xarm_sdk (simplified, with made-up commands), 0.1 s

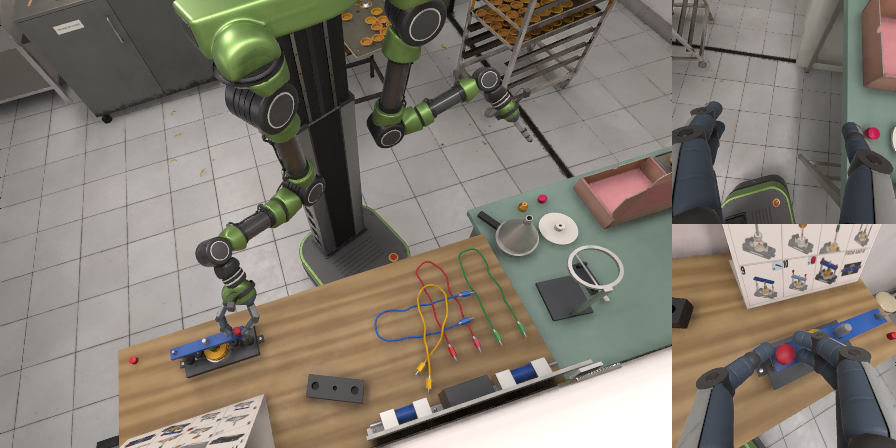R 293 -575 1004, 42 -57 -71, -62 -75 24, 23, tips 0 -21 145, 12 18 145, -12 22 146. L 267 573 975, 17 55 -82, 95 -30 0, 126, tips 0 75 145, 12 -74 147, -12 -74 147. Base. Camera 740 -430 2047, -45 22 -87, 59 80 -10
right.set_servo_cartesian([292.6, -575.1, 1003.6, 161.5, -41.7, -26.9])
right.set_gripper_position(158)
right.move_thumb(0.0, -20.6, 145.3)
right.move_index(11.5, 18.0, 145.5)
right.move_middle(-11.5, 21.7, 146.5)
left.set_servo_cartesian([267.0, 573.1, 974.9, -180.0, -35.0, 72.4])
left.set_gripper_position(850)
left.move_thumb(0.0, 75.2, 145.4)
left.move_index(11.5, -74.1, 146.5)
left.move_middle(-11.5, -74.1, 146.5)
base.move(0.0, 0.0, 0.0)

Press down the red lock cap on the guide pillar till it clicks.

right.set_servo_cartesian([296.9, -570.3, 1016.1, 163.8, -41.7, -28.4])
right.set_gripper_position(174)
right.move_thumb(0.0, -22.6, 145.3)
right.move_index(11.5, 21.0, 146.5)
right.move_middle(-11.5, 21.6, 146.4)
left.set_servo_cartesian([267.1, 573.1, 975.0, -180.0, -35.0, 72.4])
base.move(-0.2, 0.0, 0.0)
